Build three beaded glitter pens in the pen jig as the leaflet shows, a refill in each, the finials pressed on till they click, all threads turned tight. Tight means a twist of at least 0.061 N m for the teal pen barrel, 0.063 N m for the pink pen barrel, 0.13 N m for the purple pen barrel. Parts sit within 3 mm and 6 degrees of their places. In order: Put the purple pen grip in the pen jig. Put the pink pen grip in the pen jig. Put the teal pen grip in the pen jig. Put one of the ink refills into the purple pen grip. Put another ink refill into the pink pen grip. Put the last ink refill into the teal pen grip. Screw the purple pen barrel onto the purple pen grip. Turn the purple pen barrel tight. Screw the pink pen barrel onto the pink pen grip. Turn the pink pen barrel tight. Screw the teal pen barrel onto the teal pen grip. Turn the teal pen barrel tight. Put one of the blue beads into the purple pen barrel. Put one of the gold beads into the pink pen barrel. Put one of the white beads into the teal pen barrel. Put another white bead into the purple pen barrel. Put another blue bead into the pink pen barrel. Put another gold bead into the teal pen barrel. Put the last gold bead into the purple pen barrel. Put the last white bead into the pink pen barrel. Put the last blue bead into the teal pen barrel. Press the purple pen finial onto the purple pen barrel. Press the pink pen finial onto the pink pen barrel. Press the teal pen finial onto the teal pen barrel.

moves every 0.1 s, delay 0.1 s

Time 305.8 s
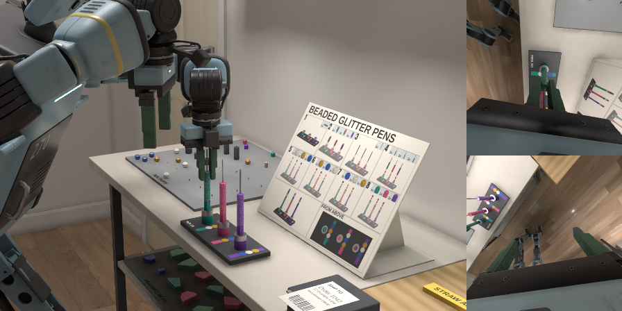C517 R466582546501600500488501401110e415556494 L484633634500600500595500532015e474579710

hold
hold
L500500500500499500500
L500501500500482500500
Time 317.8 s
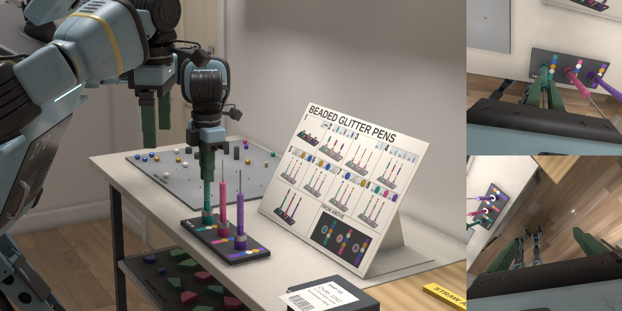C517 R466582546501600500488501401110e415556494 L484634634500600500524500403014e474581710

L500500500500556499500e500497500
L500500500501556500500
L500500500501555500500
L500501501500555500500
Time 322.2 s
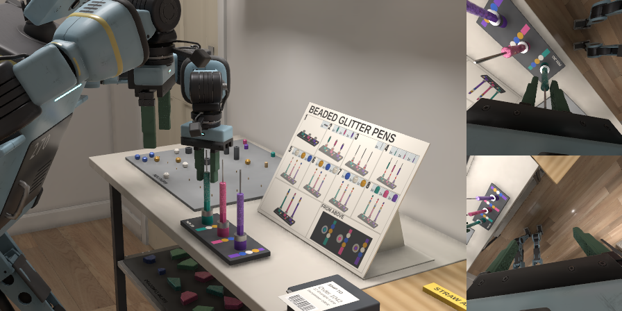C517 R466582546501600500488501401110e415556494 L484634634500600500404500528025e474581710

L500500500500445500500
L500500500500445500500e500500501
L500500500500444500500
L500500500500444500500
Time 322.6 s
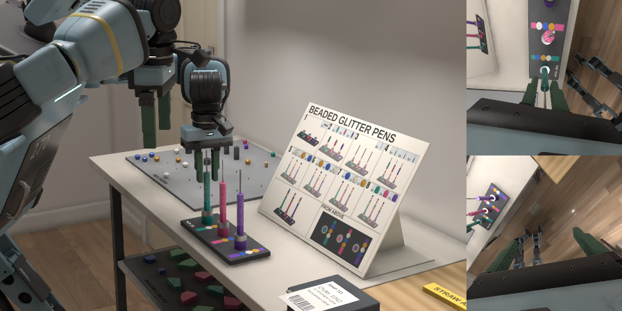C517 R466582546501600500488501401110e415556494 L485634634500600500414500449025e474581710

L500500500499445500500e500500500
L500500500499445500500
L500500500500444501500
L500500500500444501500e500500500
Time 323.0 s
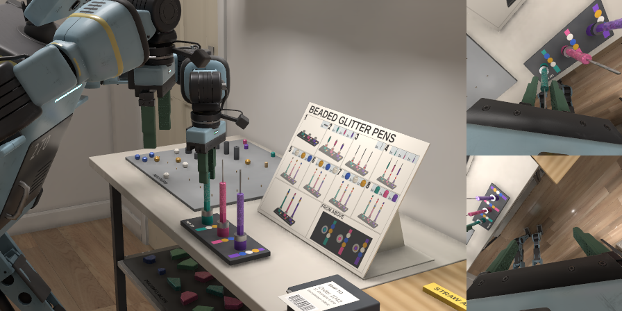C517 R466582546501600500488501401110e415556494 L485634634500600500478500402025e474581710

L500500500500445500500
L500500500500445500500
L499500500500444500500
L500500500500444500500e500499500
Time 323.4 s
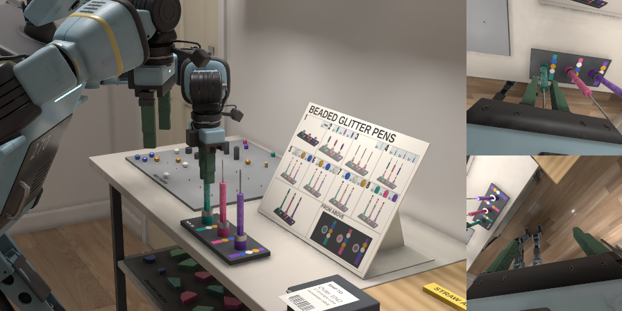C517 R466582546501600500488501401110e415556494 L484634634500600500556500417025e474582710

L500500500500445500500
L500500500499446500500
L500500500499463500500
L500500500500484500500
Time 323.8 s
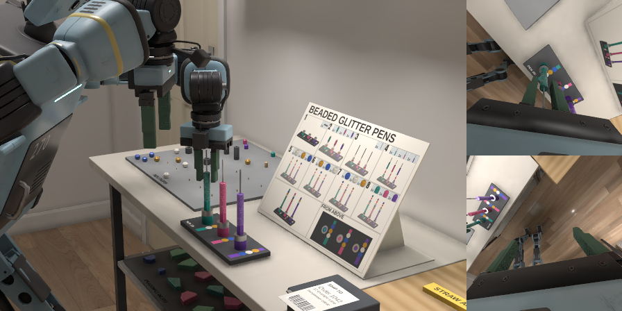C517 R466582546501600500488501401110e415556494 L484634634500600500597500475025e474582710

hold
L500500500500500500484
hold
hold
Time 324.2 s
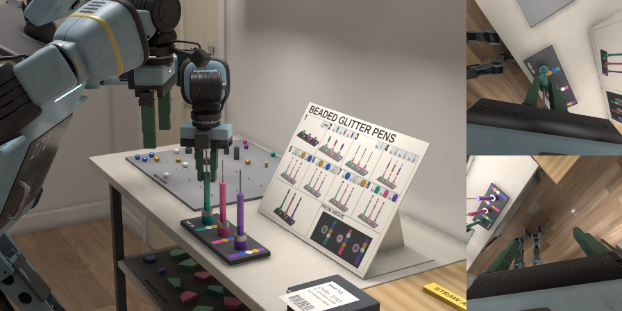C517 R466582546501600500488501401110e415556494 L484634634500600500597500478014e474582710

hold
L500500500500502500500
L500500500500519500500e500497499
L500500500500540500500
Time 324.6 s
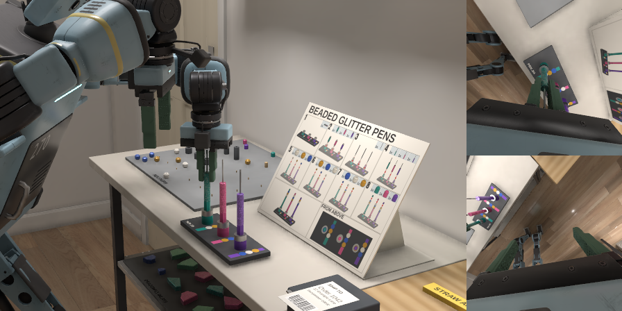C517 R466582546501600500488501401110e415556494 L484634634500600500594500467014e474582710

L500501500500553500500
L500501500500556499500e500498500
L500500500501556499500
L500500500501556500500
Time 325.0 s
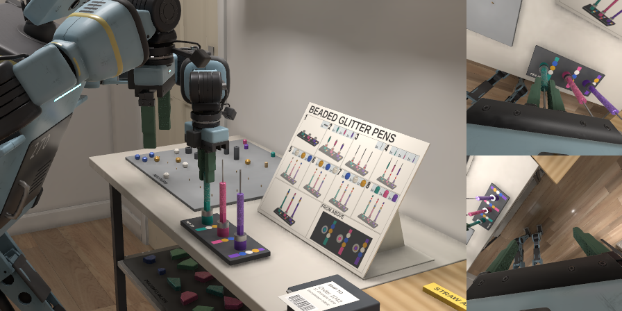C517 R466582546501600500488501401110e415556494 L484634634500600500543500409014e474581710

L500500500500556500500
L500500500500556500500e500497501
L500500500500556499500
L500500500500555499500
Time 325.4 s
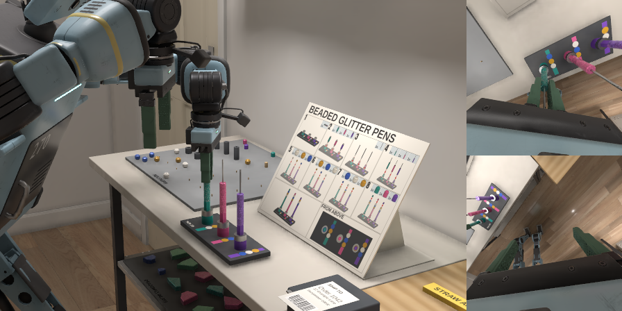C517 R466582546501600500488501401110e415556494 L484634634500600500463500407014e474581710

L501500500500548500500
L501500500500539500500
L500500500500533499500e500497500
L499501500501531499500
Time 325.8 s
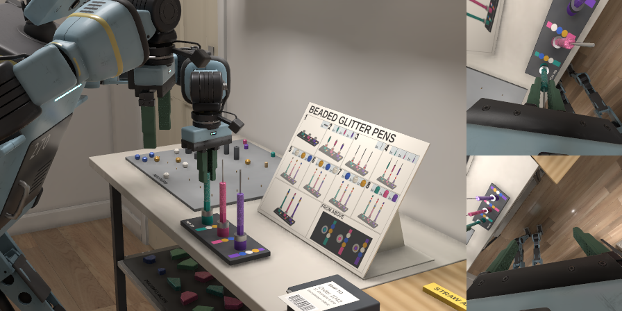C517 R466582546501600501488501401110e415556494 L484634634500600499416500445014e474581710

L500501500501531500500
L500500500500530500500
L500500500500521500500
hold
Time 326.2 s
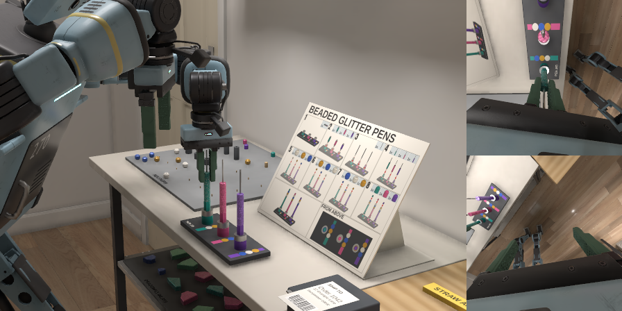C517 R466582546501600500488501401110e415556494 L484634634500600500402500482014e474581710

hold
L500500500500490500500
L500500500500480500500e500497501
L500500500500483500500
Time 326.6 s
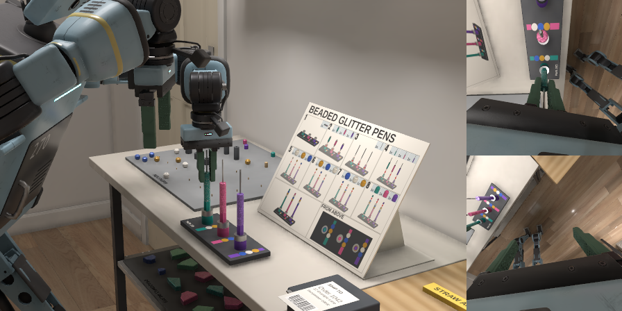C517 R466582546501600500488501401110e415556494 L484634634500600500405500469014e474581710

L500500500500492500513
hold
hold
hold
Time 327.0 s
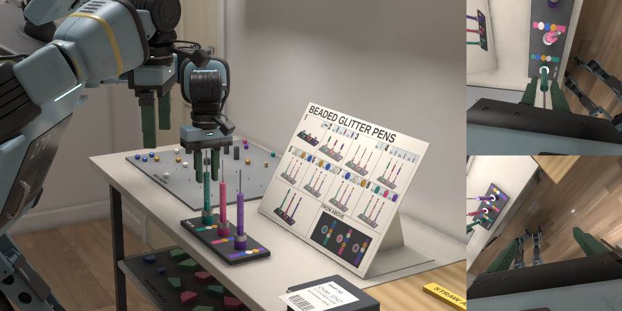C517 R466582546501600500488501401110e415556494 L484634634500600500407500463027e474580710

L500498501
L500488501
L500475500
L500461499
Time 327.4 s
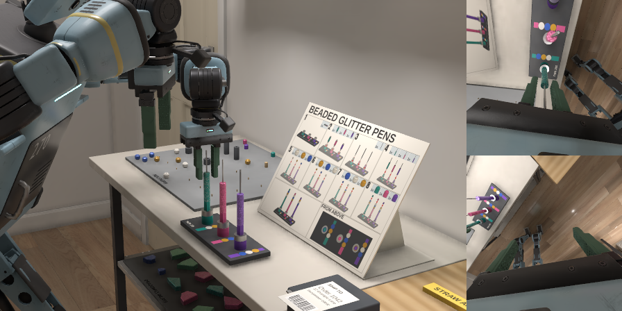C517 R466582546501600500488501401110e415556494 L484629634500600500407500463027e474578710

L499452502500499500503
L497454512
L494465525500498500500e492481523
L490487539500494500500e488493535
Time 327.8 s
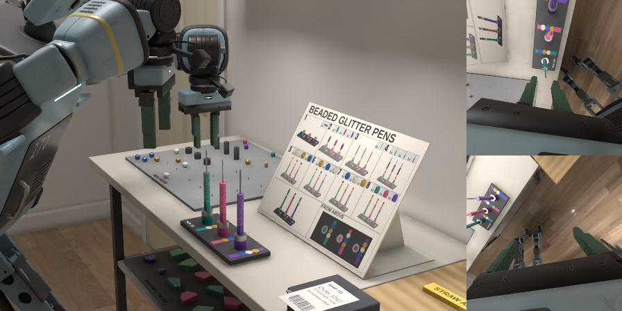C517 R466582546501600501488501401110e415556494 L483611639500600500408500461030e472569714

L488506548500490500500e483504546
L487516552500489501500e478510551
L487517552500488501500e474510549
L487517551501487500500
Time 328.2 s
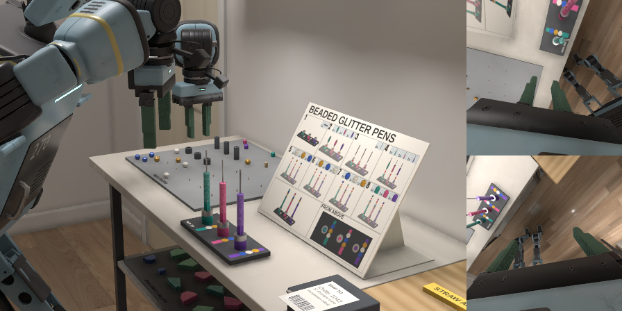C517 R466582546501600501488501401110e415556494 L478615660500600499415500447030e463572735

L488517551501486500500
L488517551500486500500
L487517551500486500500
L487517551500485501500
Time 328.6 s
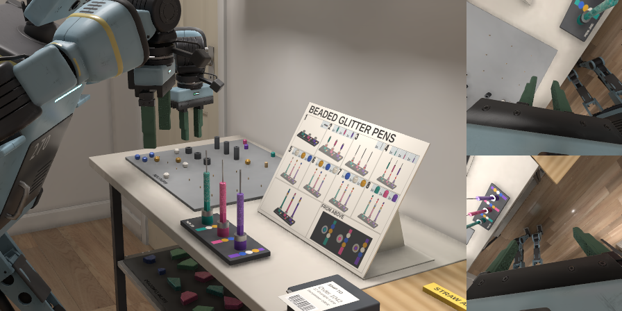C517 R466582546501600501488501401110e415556494 L472623682501600500428500431030e447577754

L487516551500484501500
L487517551501485500500
L486517551501485500500
L483517551500485500500
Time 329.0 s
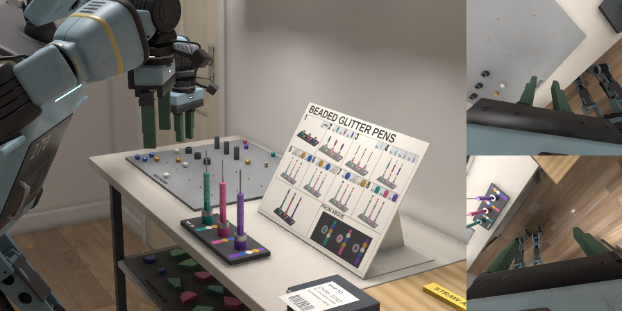C517 R466582546501600501488501401110e415556494 L466630704500600500446500416030e424579768

L481516550500485500500
L478517548500485500500
L476517546500485500500e441496508
L473517545501485500500e441497503
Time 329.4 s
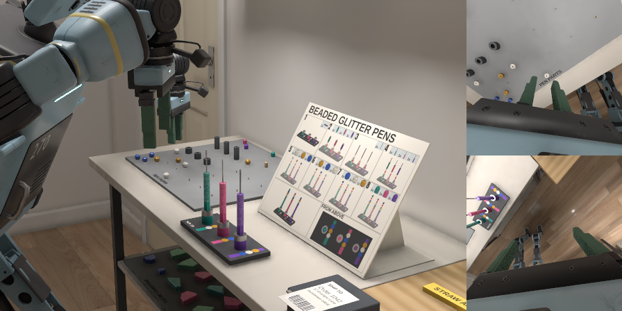C517 R466582546501600501488501401110e415556494 L457637725500600500466500406030e397577774

L471517544501486500500e444495498
L468517543500487500500e445493493
L468516542500488500500e446492491
L467516541500488500500e450493488
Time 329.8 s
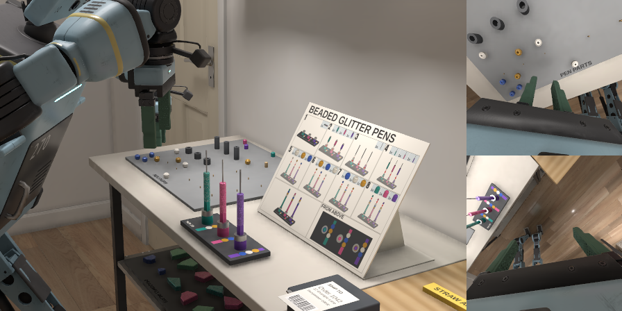C517 R466582546501600501488501401110e415556494 L443644743500600500485500401030e373575772

L469517539501489500500e458494487
L476518529501493500500e473496490
L485517518500496500500e486499494
L494511509
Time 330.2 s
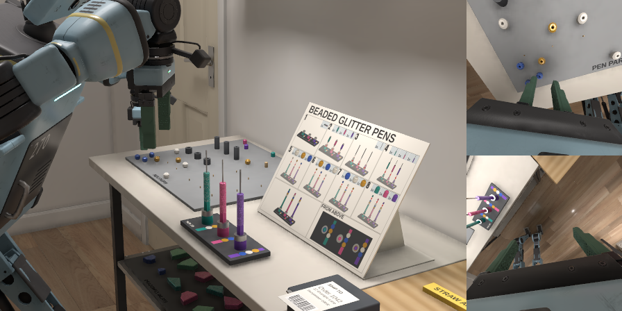C517 R466582546501600501488501401110e415555494 L433652755501600500497500400030e360573767

hold
hold
hold
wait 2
L501509500
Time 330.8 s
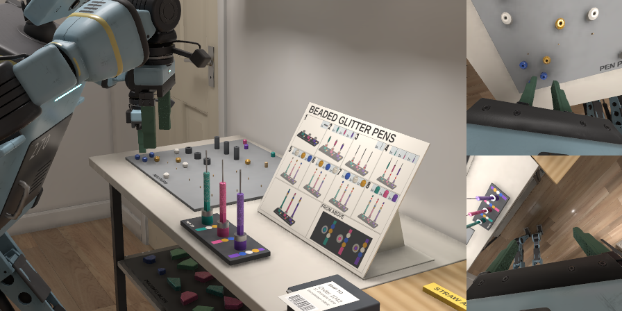C517 R466582546501600500488501401110e415556494 L432653756500600500497500400030e360573767

L502517501
L502518501
L501515500
L500509500
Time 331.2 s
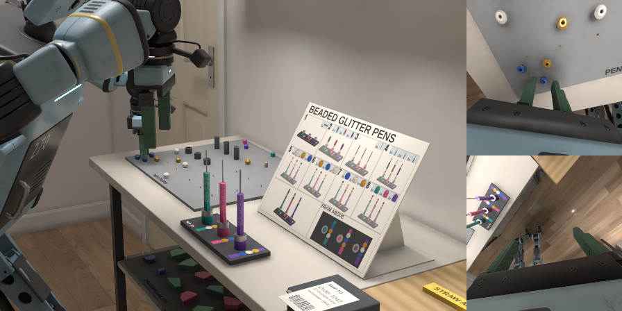C517 R466582546501600500488501401110e415556494 L433659756500600500497500400030e363574769

hold
hold
L500500500500500500483
hold
hold
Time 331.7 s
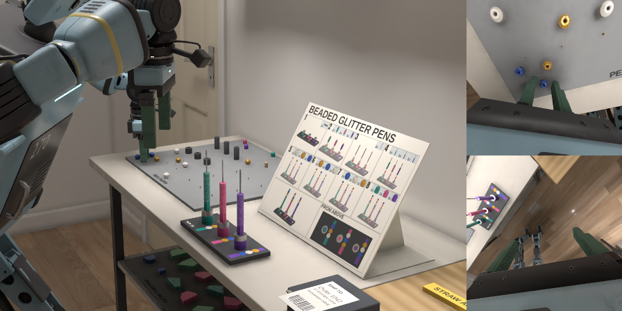C517 R466582546501600500488501401110e415556494 L433660756500600500497500400021e364574769

hold
L500498500
L500489499e496501498
L503479496e495501498
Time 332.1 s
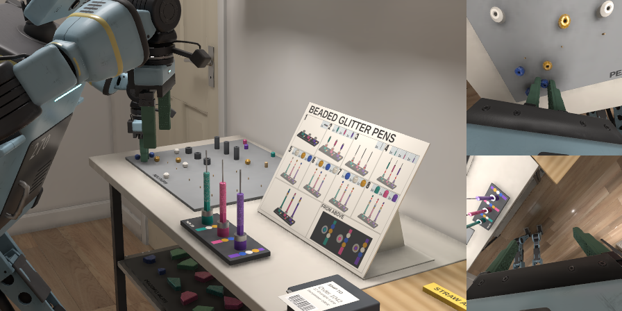C517 R466582546501600500488501401110e415556494 L433660756500600500497500400015e363574769

L514476482500499500500e510504503
L526479468500497500500
L532482460500497500500
L533483459500496501500
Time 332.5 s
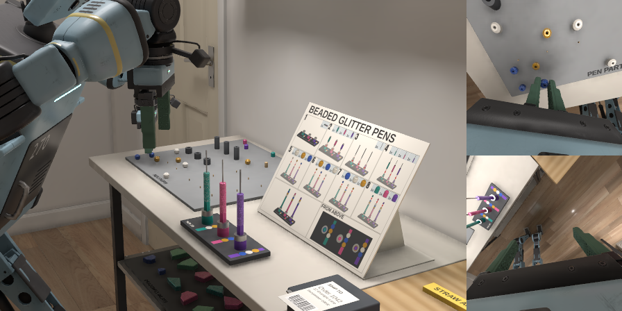C517 R466582546501600500488501401110e415556494 L441650747501600500500500400015e372575772

L532483458500496501500
L532482457500496500500
L530482456499495499500
L528483456499495500500
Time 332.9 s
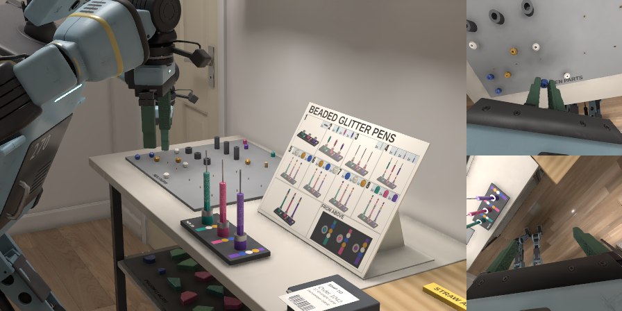C517 R466582546501600500488501401110e415556494 L454643729500600501506501400015e396578774

L525483454500495500500
L524483453500495500500
L521483452499495500500e557498484
L519482451499495500500e555496480
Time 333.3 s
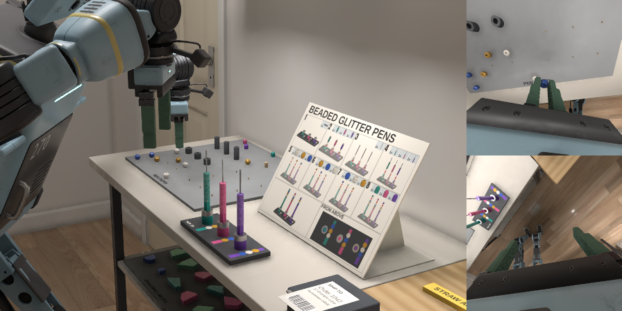C517 R466582546501600500488501401110e415556494 L465635709500600500513500401015e421579769

L518482451500495500500e556495473
L517483450500495500500e553494470
L517483450500495500500
L516483450499494500500
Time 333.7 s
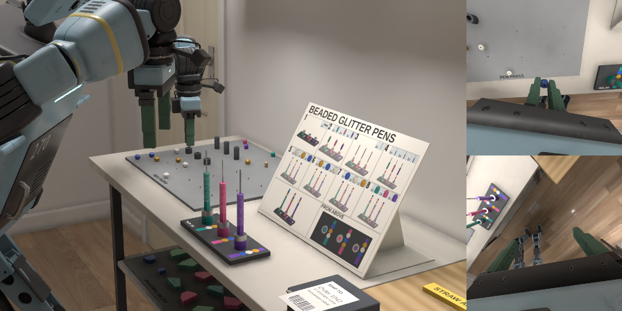C517 R466582546501600500488501401110e415556494 L473628688500600501520501402015e444576756

L516483450499494500500
L516483450500495500500
L516483450500495500500e534486456
L516483450499495499500e529486455
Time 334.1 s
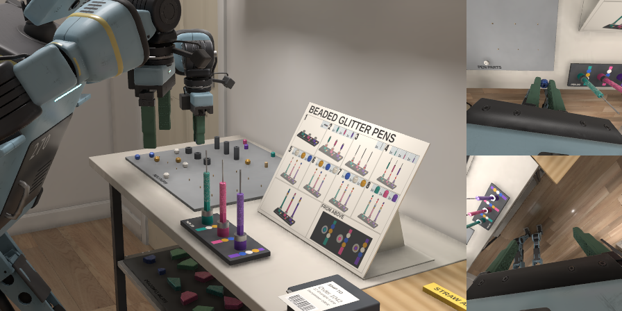C517 R466582546501600500488500401110e415556494 L480620667499600501529501404015e461572738

L516482450499495499500
L516482450500495500500
L517482450500495500500
L516483451500496500500
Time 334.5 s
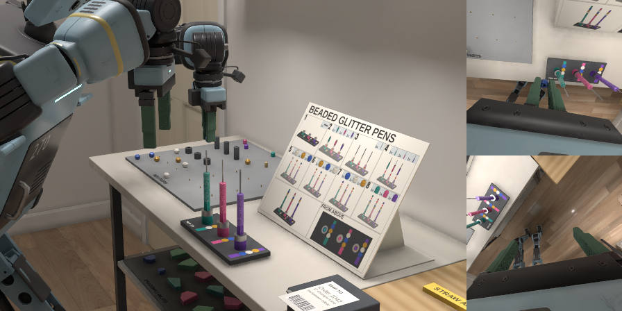C517 R466582546501600500488501401110e415556494 L487613646500600501536501407015e471567717

L516484451499496500500
L516483451499496500500e507486448
L516483450500495499500
L516483450500496499500
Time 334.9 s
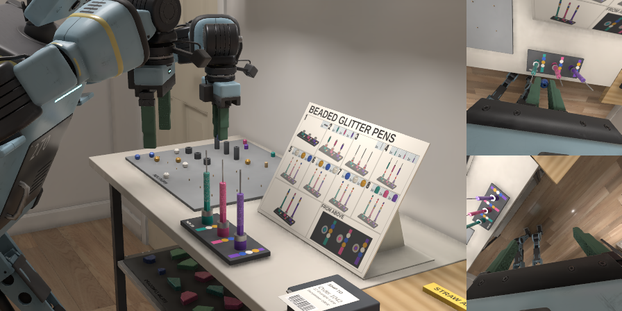C517 R466582546501600500488500401110e416556495 L494605624499600500542501409015e475562694

L516484450499496499500
L516487453499497500500
L514501462500498500500
L510517473500499499500
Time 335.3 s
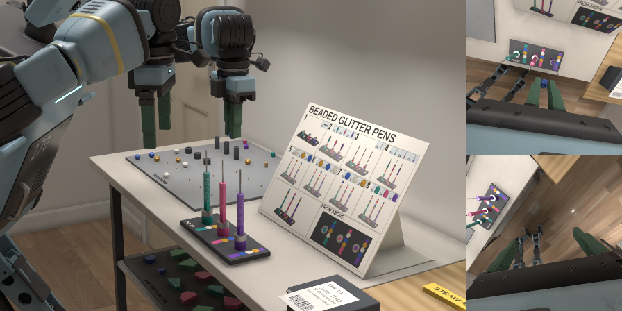C517 R466582546501600500488501401110e415556495 L501599604499600500547501412015e472560671

L506526486e499511487
L503525496e502510498
L501515501e502505504
L500506501e501503504
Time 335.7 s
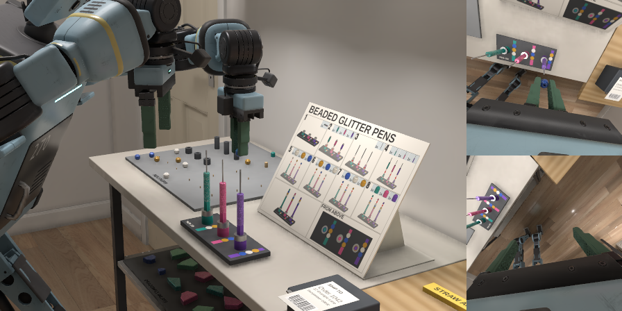C517 R466582546501600500488501401110e415556494 L503609598500600501547500412015e472564668

hold
hold
L501506500
L501512500
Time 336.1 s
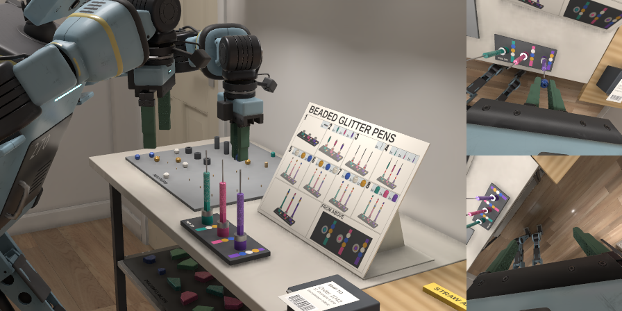C517 R466582546501600500488501401110e415556494 L503610598500600500547500412015e472565668

L501513501
L501511500
L500514500
L500518500
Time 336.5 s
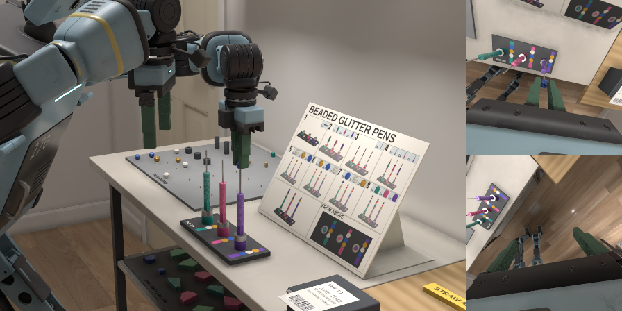C517 R466582546501600500488501401110e415556494 L504615599500600500547500412015e473568669

L500521500
L500522500
L500521500
L500518500
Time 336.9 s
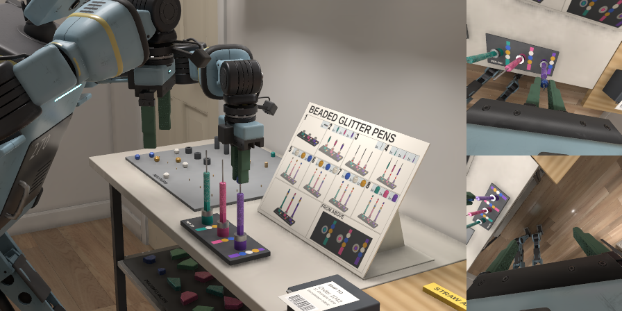C517 R466582546501600500488501401110e415556494 L503624599500600500547500412015e473573669

L500510500
L500503500
hold
hold
